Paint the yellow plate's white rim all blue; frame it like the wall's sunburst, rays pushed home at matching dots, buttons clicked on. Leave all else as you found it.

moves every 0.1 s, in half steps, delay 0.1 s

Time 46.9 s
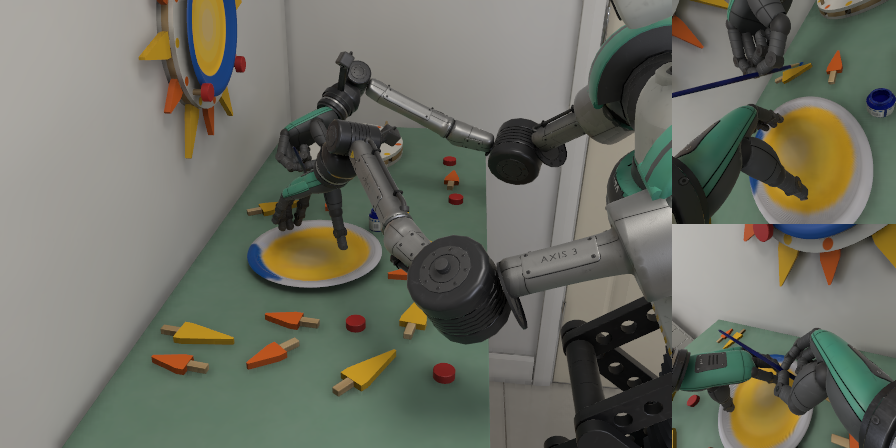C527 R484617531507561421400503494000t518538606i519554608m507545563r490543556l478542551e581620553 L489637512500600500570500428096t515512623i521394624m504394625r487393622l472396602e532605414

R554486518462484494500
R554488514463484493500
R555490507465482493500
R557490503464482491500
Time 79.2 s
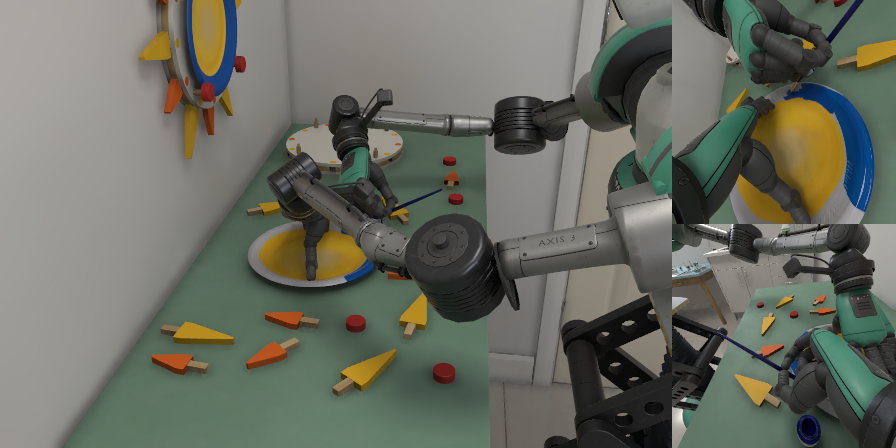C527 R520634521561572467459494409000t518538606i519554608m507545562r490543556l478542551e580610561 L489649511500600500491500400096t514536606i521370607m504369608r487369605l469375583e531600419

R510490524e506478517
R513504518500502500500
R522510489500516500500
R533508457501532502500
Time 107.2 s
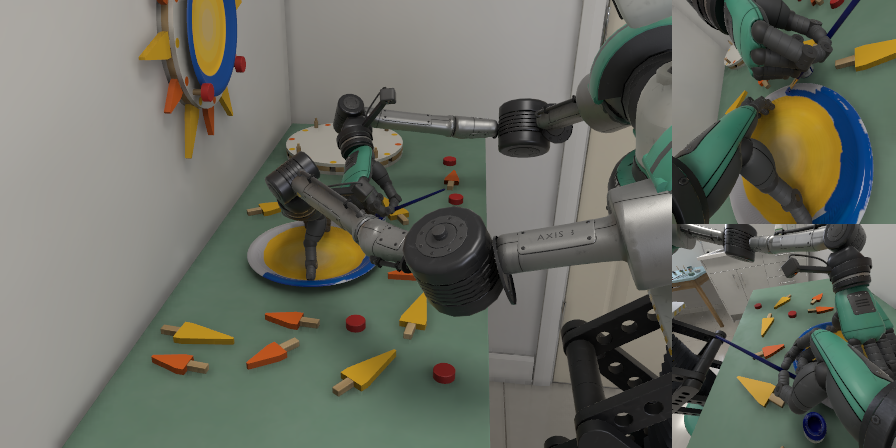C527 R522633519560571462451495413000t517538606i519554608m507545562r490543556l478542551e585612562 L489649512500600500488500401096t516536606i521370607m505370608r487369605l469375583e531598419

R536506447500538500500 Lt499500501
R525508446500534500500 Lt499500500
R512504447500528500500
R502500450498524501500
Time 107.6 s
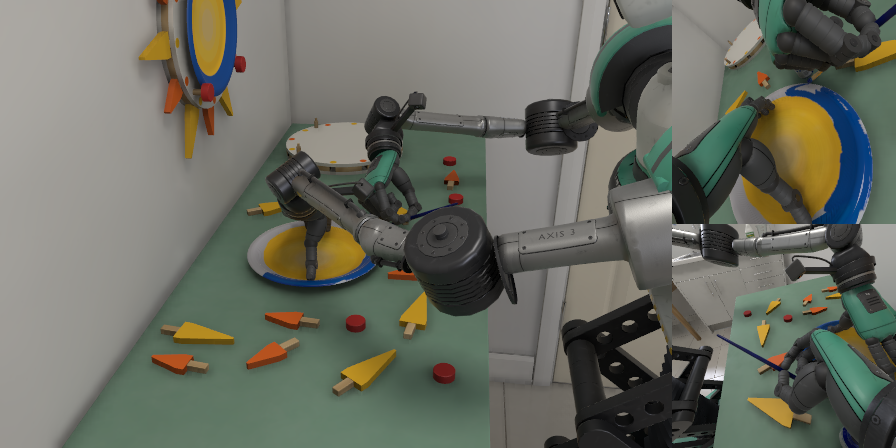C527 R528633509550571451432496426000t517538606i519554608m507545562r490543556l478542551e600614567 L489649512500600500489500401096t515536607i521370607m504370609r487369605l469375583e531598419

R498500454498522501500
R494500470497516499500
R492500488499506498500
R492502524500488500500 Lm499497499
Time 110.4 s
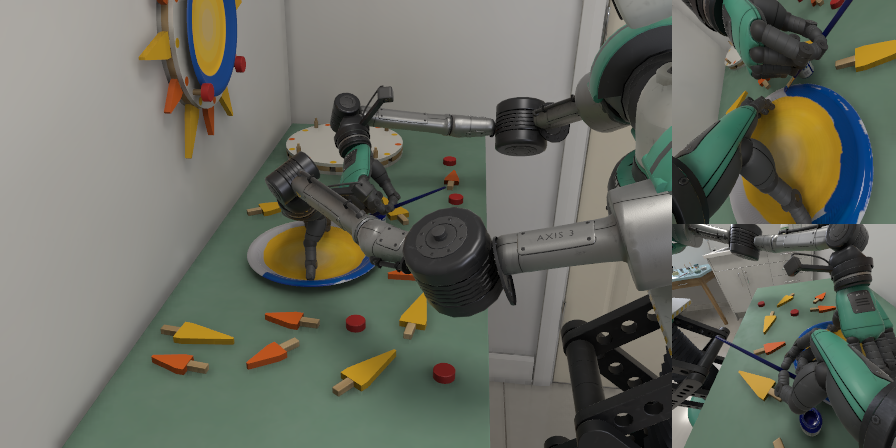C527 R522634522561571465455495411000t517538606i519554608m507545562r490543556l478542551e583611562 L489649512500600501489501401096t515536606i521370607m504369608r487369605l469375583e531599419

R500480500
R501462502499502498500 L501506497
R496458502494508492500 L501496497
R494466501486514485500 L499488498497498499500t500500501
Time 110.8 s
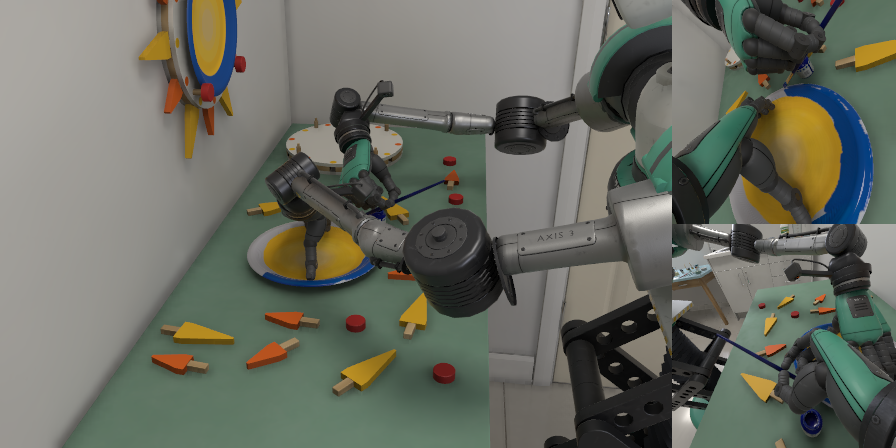C527 R522630522562571465454496411000t517538606i519554608m507545562r490543556l478542551e583610562 L489649512500600501488501401096t515536606i521370607m504369608r487369605l469375583e531599419

R493472504481520480500 L497484499498486501500
R494472505478522477500 L500488500500472500500t500501500m500499499
R495472507478522477500 L500494500500464500500
R495474507476522478500 L501498502500460500500e493498472
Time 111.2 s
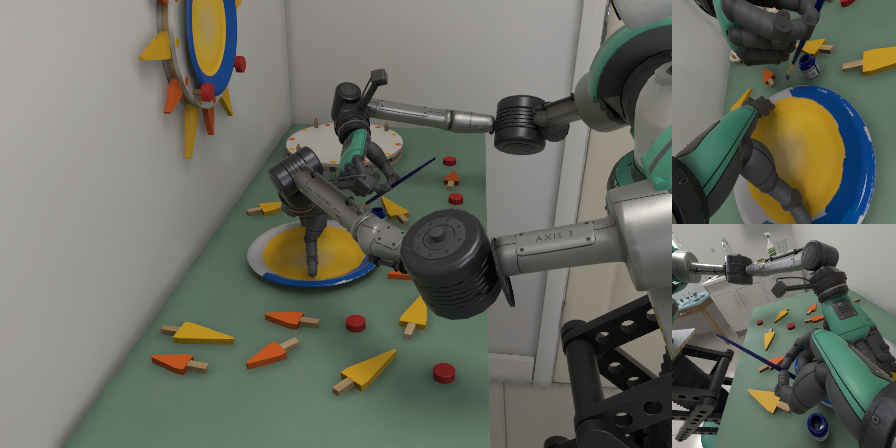C527 R521623522564558450443492418000t517538606i519554608m507545562r490543556l478542551e584610562 L488647511500600500498500400096t515536607i521370607m504371609r487369605l469375583e530598416

R495476512475524481500 L499498503500460500500
R496478515475522481500e524506508 L501498502500460500500
R496480515475522481500 L499498503502462499500
R496482515475522481500 L500498500500462500500
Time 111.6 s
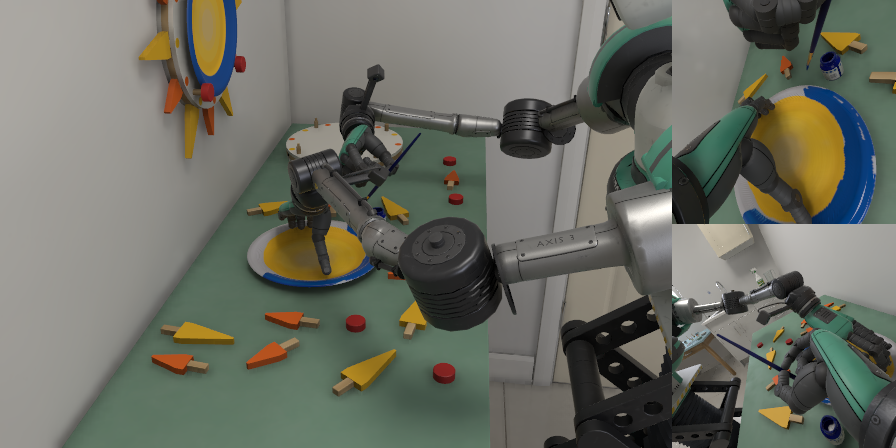C527 R519617524562539432430488429000t517538606i519554608m507545562r490543556l478542551e587612563 L488647512500600500525500403096t515536606i521370607m504370608r487369605l469375583e529598412

R496486515476522478500 L500500500500460500500
R497488517478522477500 L501500502500462500500
R498492519478522477500 L501514502500476500500
R497494521477522480500 L501524502500494500500
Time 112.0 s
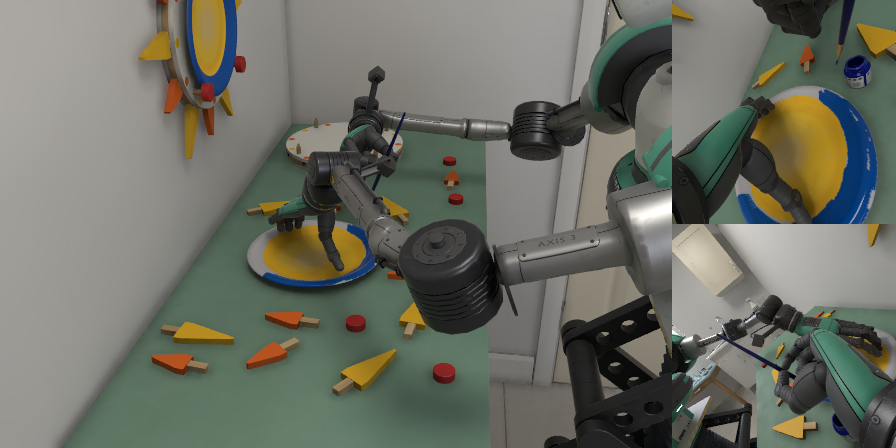C527 R518613526555518418419489443000t517538606i519554608m507545562r490543556l478542551e593614564 L488647512500600500550500413096t515536606i521370607m504370608r487369605l469375583e529598410

R499496521477522480500 L500520500500514500500
R501496520479520484500 L499510498500528500500
R501498515483514488500 L501508497500524500500
R499500512488510493500
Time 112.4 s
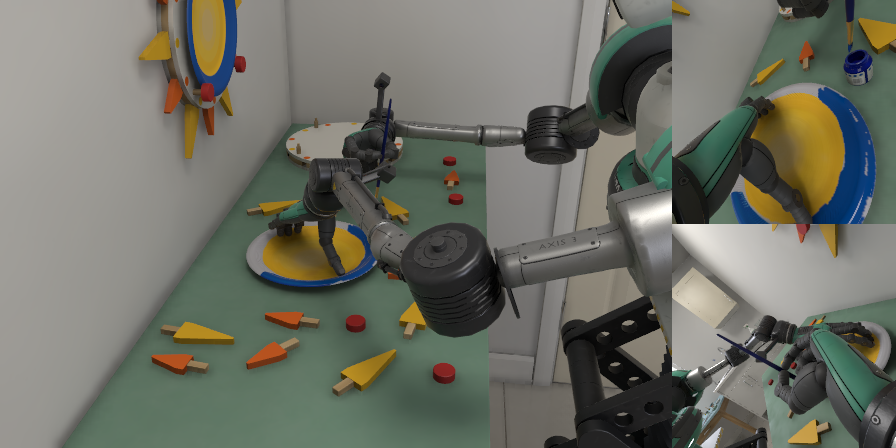C527 R518611530543498410410493457000t517538606i519554608m507545562r490543556l478542551e600617565 L488649512500600501546501411096t516537606i521370607m503369608r487369605l469375583e529599411

Lm502500500
hold
hold
Lt498499501m502500501
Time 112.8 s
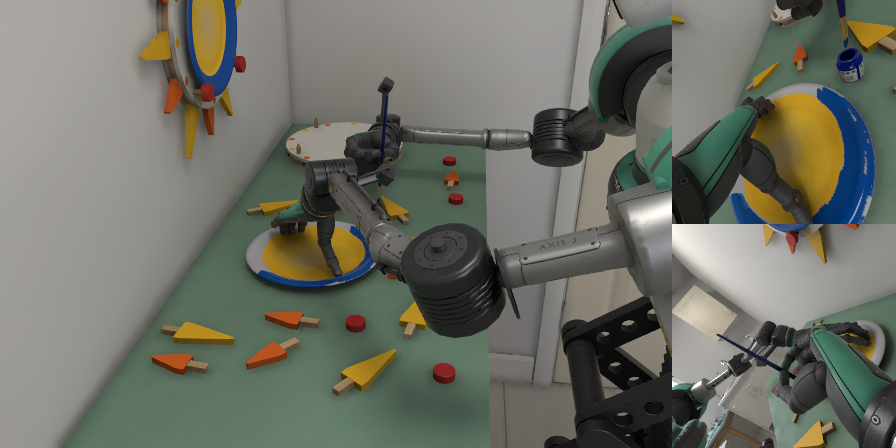C527 R518611532539492408408493462000t517538606i519554608m507545562r490543556l478542551e602618565 L488649512499600501542501409096t516537606i521370607m504370608r487369605l469375583e529599411

hold
R498504501499500498500 L501506497499508498500
R498514501 L501508497499522498500
R496526502 L501508497499532498500
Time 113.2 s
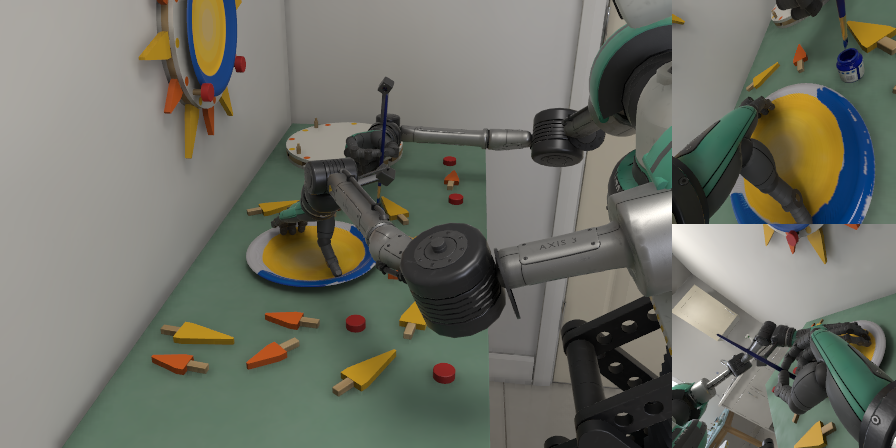C527 R518611532539492408408493461000t517538606i519554608m507545562r490543556l478542551e602618565 L488649512500600501541501409096t516537606i521370607m504369608r487369605l469375583e529599411

R497536504 L501508497500536500500t498499500
R497540504 L501508497500538500500
R499540503 L500508496499538498500
R499530503 L503508496499538498500
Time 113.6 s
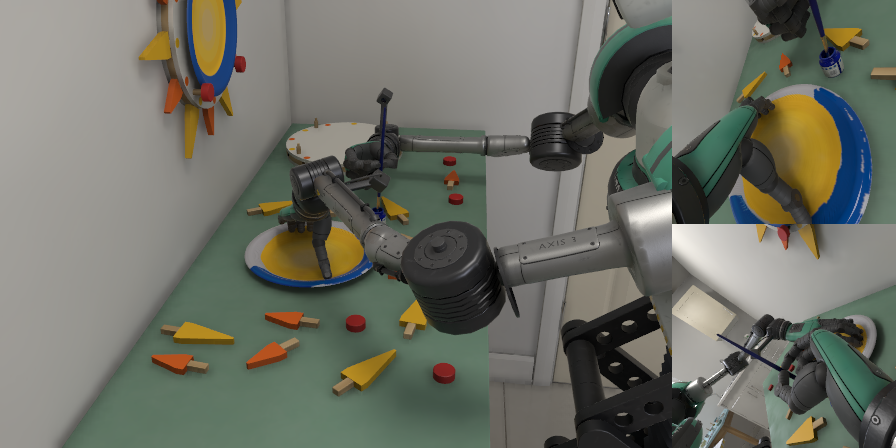C527 R517618532539491408408494462000t517538606i519554608m507545562r490543556l478542551e601620563 L488649512499600501520501402096t515536606i521370607m504369608r487369605l469375583e529599413

L503508496497536499500m501501501
R498504501502500499500 L503508496497536499500
R500500500 L501508497499538498500t499500501
R500488500 L501508497500532500500t500500501
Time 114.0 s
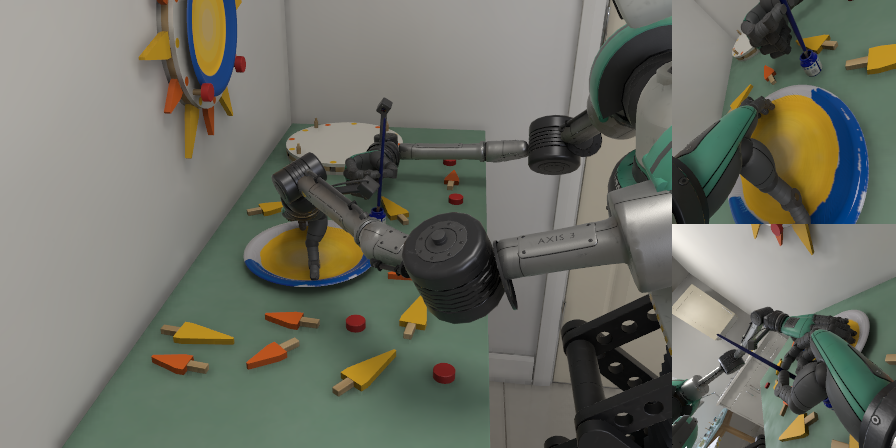C527 R517622532539492408408494462000t517538606i519554608m507545562r490543556l478542551e600621562 L488649511500600500496500400096t514536606i521370607m504369608r487369605l469375583e530599417

R501464497
R500448496
R500446491501498502500
R499460489507492505500
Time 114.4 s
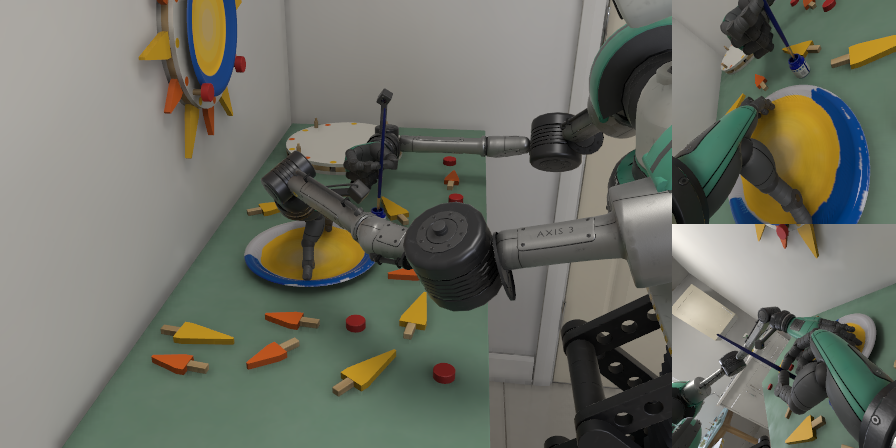C527 R517616532539492408408494461000t517538606i519554608m507545562r490543556l478542551e601619564 L488649511499600501483501401096t515537606i521370607m504370608r487369605l469375583e531598421

R497480486515484513500
R496498482520480517500
R495504480521478521500
R497508479523476520500 Lm500501502
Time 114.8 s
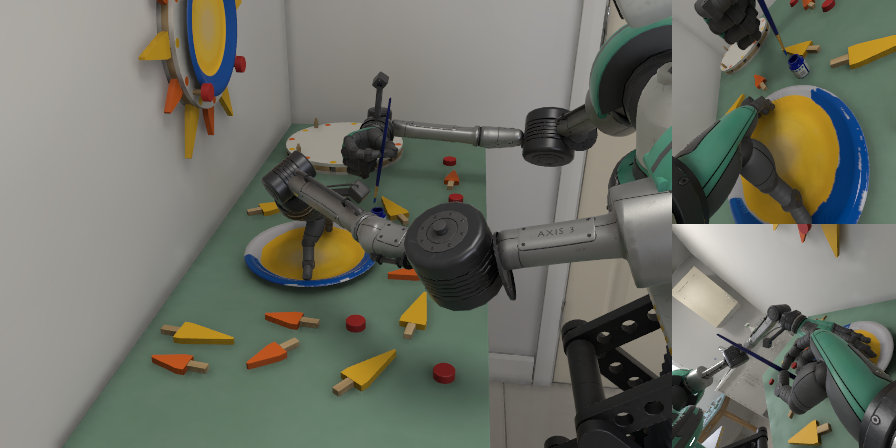C527 R517611529547503412412491453000t517538606i519554608m507545562r490543556l478542551e597617564 L489649511499600501483501401096t515536606i521370607m505370608r487369605l469375583e531598421

R499510480523476520500
R500516482523476520500
R498518483523476520500 Lm499501501
R499522485525476519500
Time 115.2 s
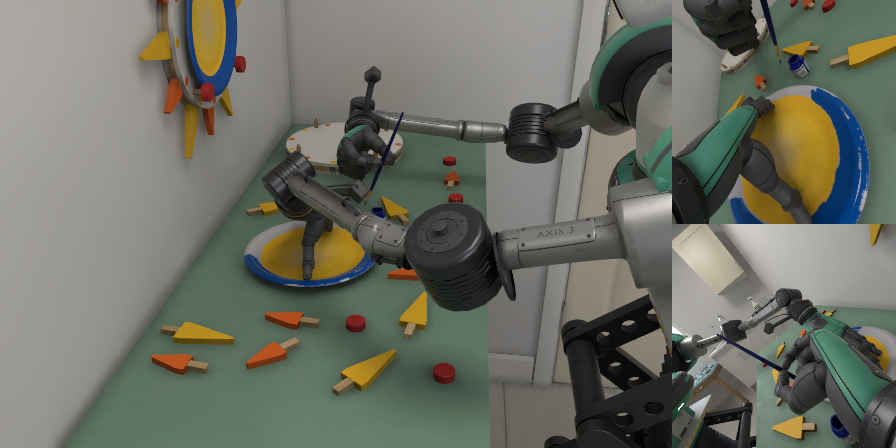C527 R518614526559523423423488438000t517538606i519554608m507545562r490543556l478542551e588614562 L489649511499600501483501402096t515536606i521370607m505370609r487369605l469375583e531598421

R502524486525476519500
R503528488525476519500
R502528490524476522500
R502530490522476523500
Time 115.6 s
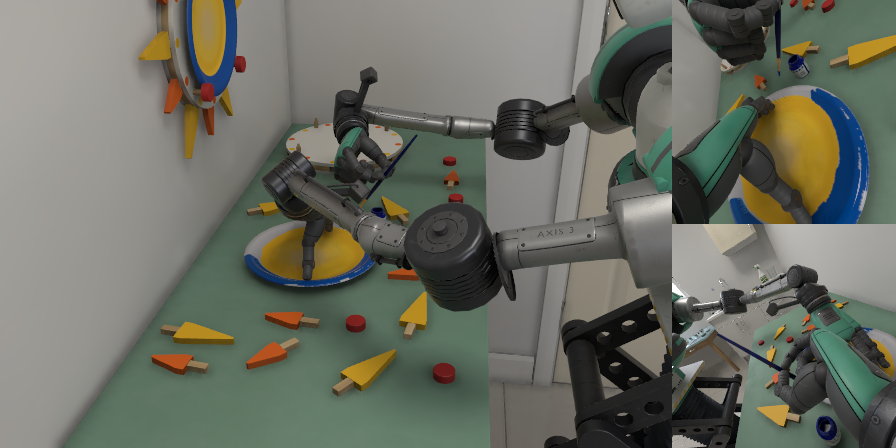C527 R518620523566544439436491424000t517538606i519554608m507545562r490543556l478542551e582612560 L489649511499600501483501402096t515536606i521370607m504370608r487369605l469375583e531598421

R503530492522476523500e487486500
R505530496520478522500e490480507
R502528499517480521500e495480509 Lm499501500
R502524499513484518500
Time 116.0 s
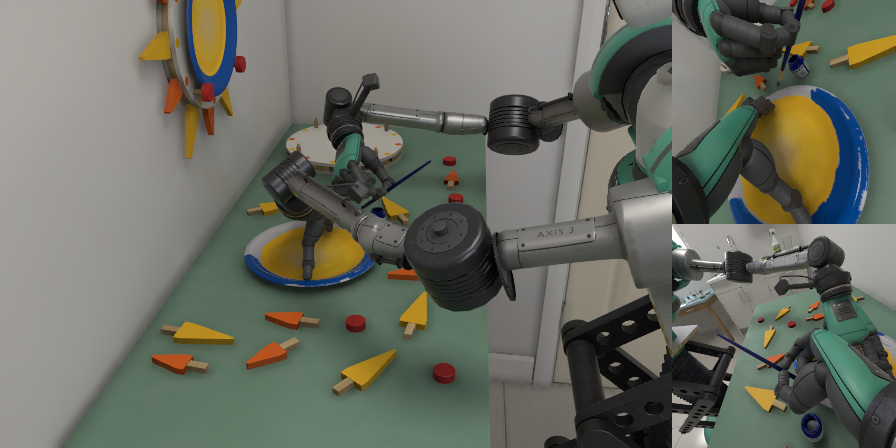C527 R519627522566562458450494413000t517538606i519554608m507545562r490543556l478542551e579609560 L489649511499600501482501402096t515536606i521370607m504370608r487369605l469375583e531598421

R502516499511488513500
R500508500
hold
R498502501500500500500
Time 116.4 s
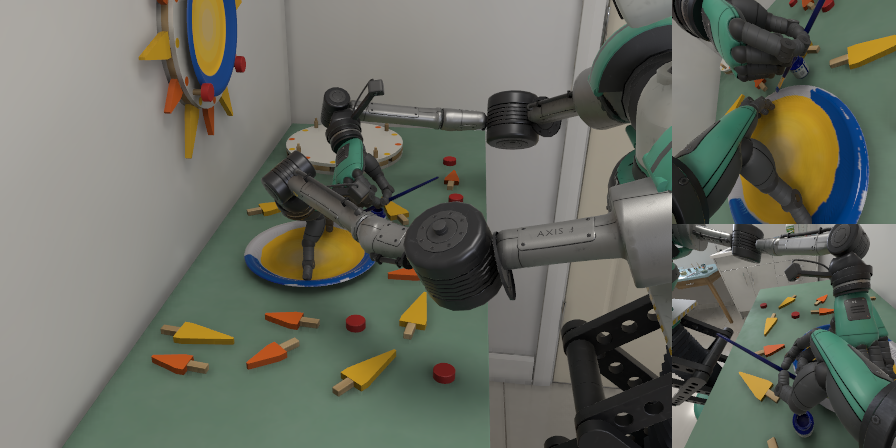C527 R519631523564570468459496409000t517538606i519554608m507545562r490543556l478542551e579607561 L489649511499600500482500402096t515536606i521370607m504370607r487369605l469375583e531598421

Lm499501502
hold
hold
R495510504500498500500
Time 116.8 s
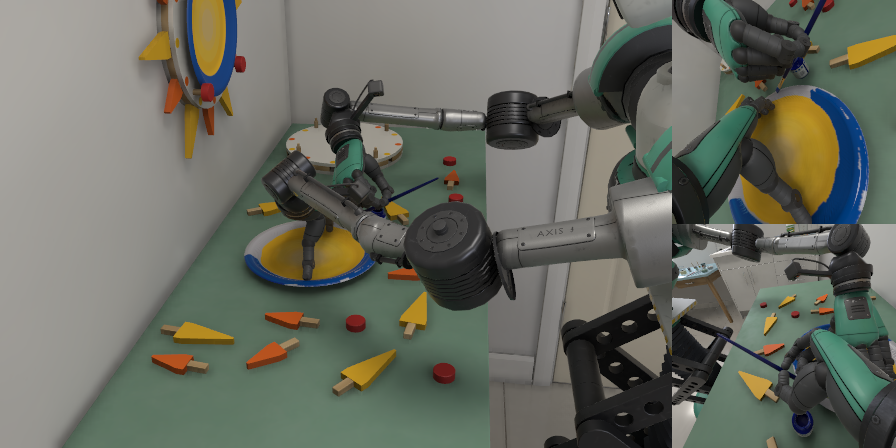C527 R519631523563571468459496409000t517538606i519554608m507545562r490543556l478542551e578607561 L489649511499600501482500402096t515536606i521370607m504370608r487369605l469375583e531598421

R494520505
R505518487499510498500
R519508462500526500500 Lt499499500
R525502447500536500500
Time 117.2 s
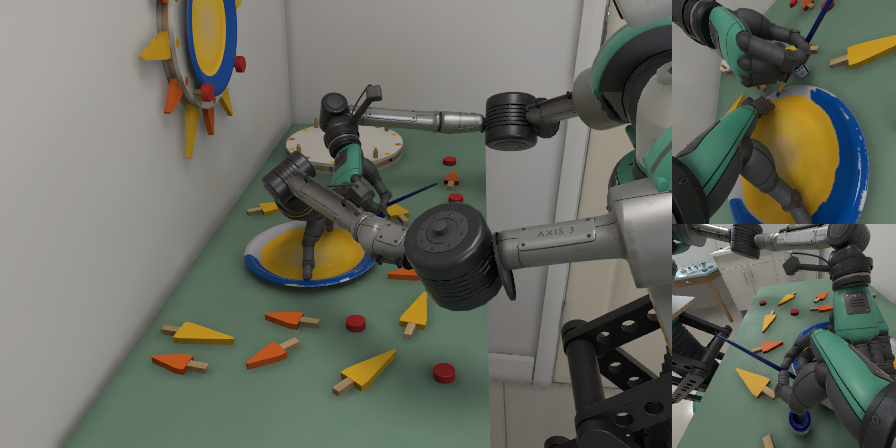C527 R519634522563570468458496410000t517538606i519554608m507545562r490543556l478542551e579608560 L489649511499600501482501402096t515536606i521370607m504370608r487369605l469375583e531598421

R524500444498536501500 Lm499500501
R515500439498536501500
R509500437500538500500
R502500437500538500500 Lt499500501
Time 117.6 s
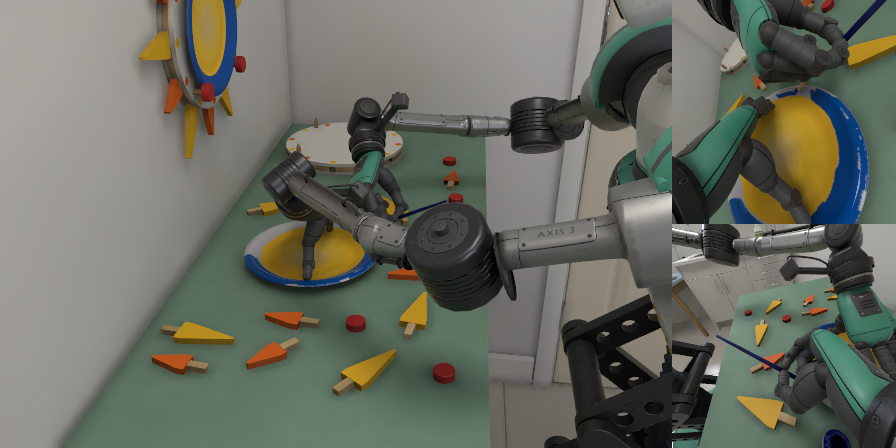C527 R523634510553571453437496422000t517538606i519554608m507545562r490543556l478542551e592612566 L489649511499600501482501402096t515536606i521370607m504370608r487369605l469375583e531598421

R498500441498534501500
R500500464497522499500
R504498494499506498500
R505498529500486500500
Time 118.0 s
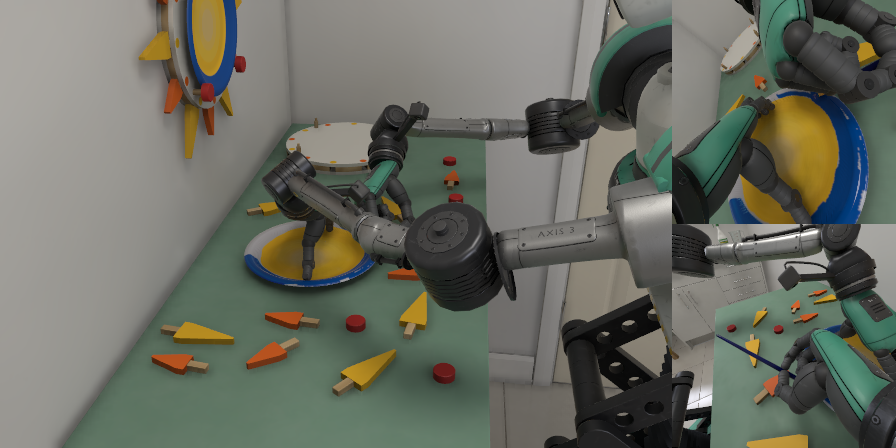C527 R523634499542570443422496438000t517538606i519554608m507545562r490543556l478542551e600613568 L489649511499600501482501402096t515536606i521370607m504370608r487369605l469375583e531598421

R503498552500472500500
R498500563500466500500
R491500564499464498500 Lm500501500
R486500562499464498500
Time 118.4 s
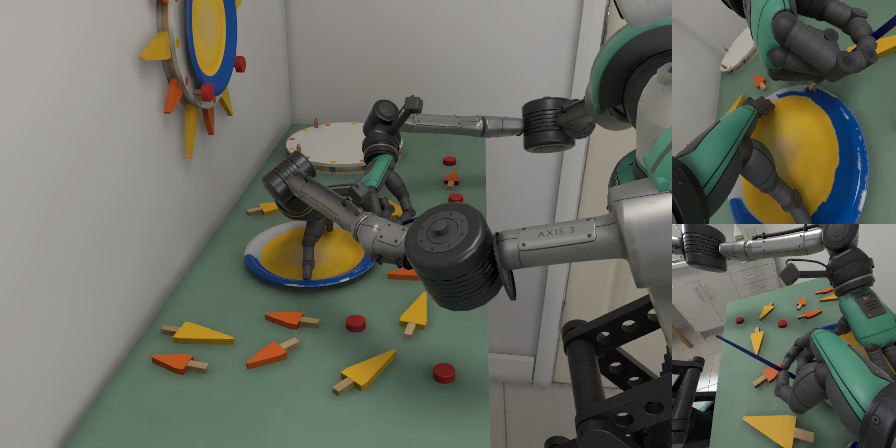C527 R524633507550571449432496427000t517538606i519554608m507545562r490543556l478542551e596613567 L489649511499600501482501402096t515536606i521370607m504370608r487369605l469375583e531598421

R481500561500464500500 Lt500499500
R474500557500464500500
R471500550502466499500
R482494536502478499500e453472485
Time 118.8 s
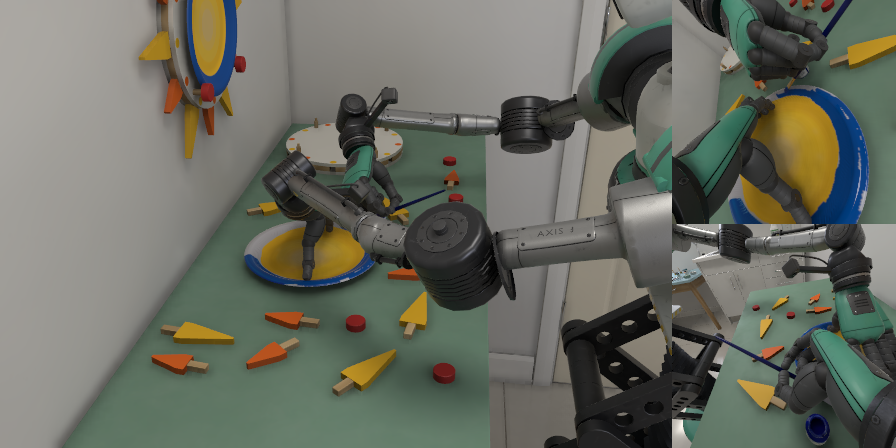C527 R521633520561570463452495413000t517538606i519554608m507545562r490543556l478542551e584610562 L489649511499600501482500402096t515536606i521370607m504370608r487369605l469375583e531598421

R497490521e484476503 Lt500500501
R507498514e504484513
R509506509500502500500e512494514
R517510485500514500500e538506524 Le497496499
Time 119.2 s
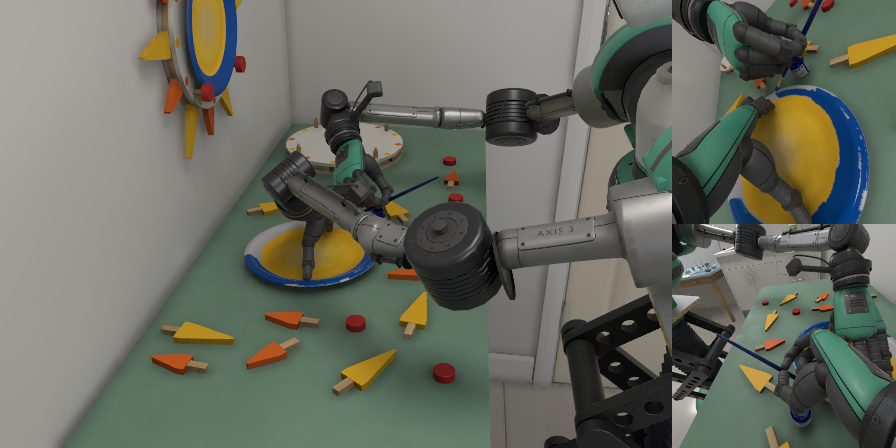C527 R520632526564570469460496408000t517538606i519554608m507545562r490543556l478542551e578606561 L489649511499600501482500402096t515536606i521370607m504370608r487369605l469375583e531598421

R525506461500526500500 Lm499500502
R530500443500534500500
R529500437500538500500
R520500432498538501500
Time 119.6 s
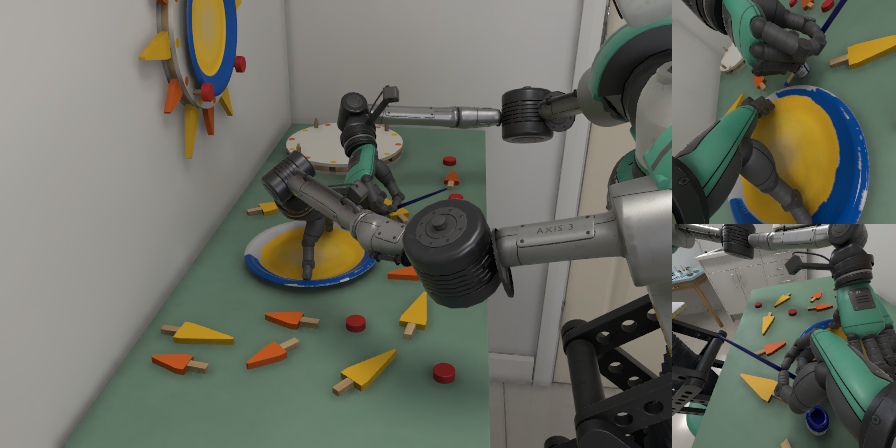C527 R524633520559571461448496415000t517538606i519554608m507545562r490543556l478542551e588608567 L489649511499600501482500402096t515536606i521370607m504370608r487369605l469375583e531597421

R513500431498536501500
R506500430497536499500
R499500434499534498500
R493500454500524500500
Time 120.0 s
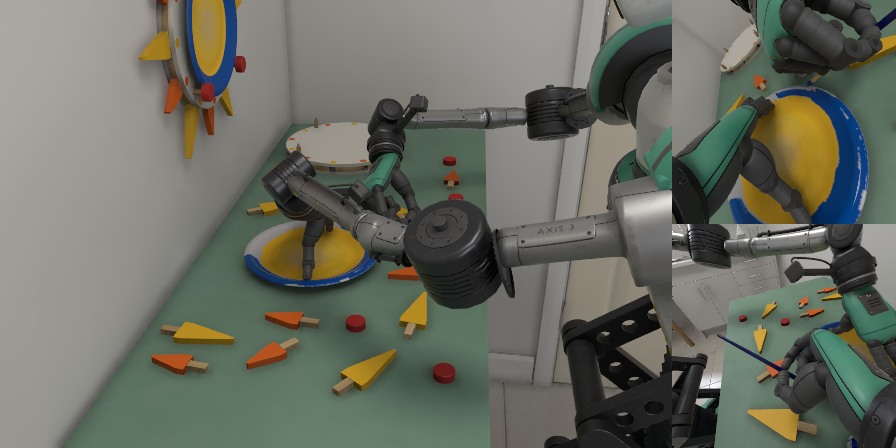C527 R527633505547571447428496431000t517538606i519554608m507545562r490543556l478542551e600608571 L489649511500600501482501402096t515536606i521370607m504370609r487369605l469375583e531597421

R491500482 Lm500501500
R494500521498490501500 Lt500500499
R497500553497474499500
R496500569499464498500 Lm500500501
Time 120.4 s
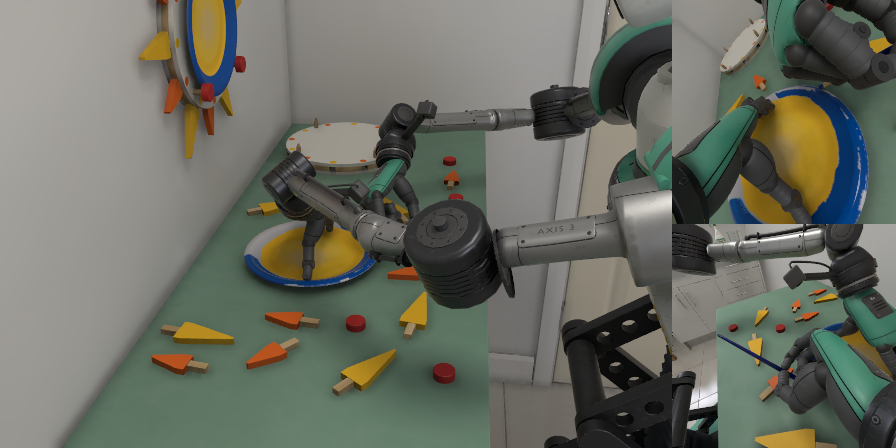C527 R526633500542571443422496437000t517538606i519554608m507545562r490543556l478542551e602609571 L489649511499600501482501402096t515537606i521370607m504370608r487369605l469375583e531597421

R490500571500462500500e449494487
R484502568500462500500 Lm500500501
R477502567500462500500 Lt500500501
R473500562501462497500
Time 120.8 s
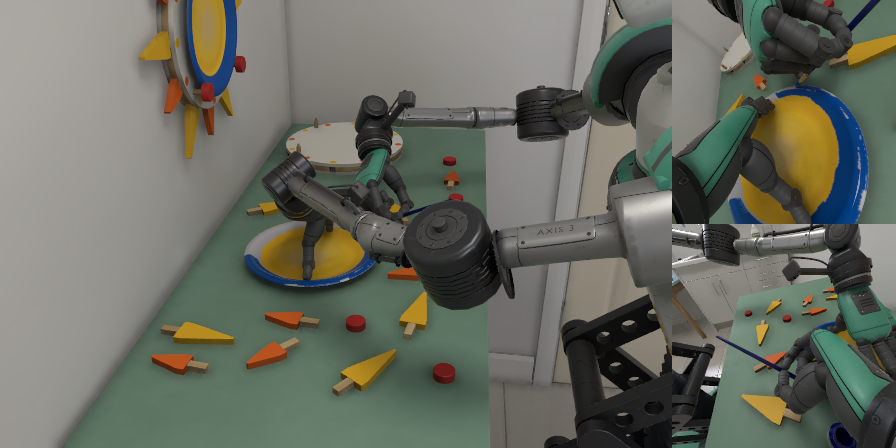C527 R525633515555570455440495420000t517538606i519554608m507545562r490543556l478542551e593608569 L489649511500600501482501402096t515536605i521370607m504369608r487369605l469375583e531597420

R472500552501466497500
R488500512502490499500
R509502469502514499500
R523500447500530500500
